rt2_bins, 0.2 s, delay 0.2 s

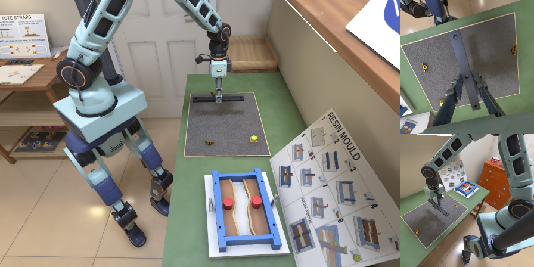R 270 427 138, 1 1 -100, -64 77 0, 25. Base. Camera 765 -233 709, -49 52 -70, 76 65 -4

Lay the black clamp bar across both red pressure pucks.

0 157 102 128 127 128 130 227 128 128 128
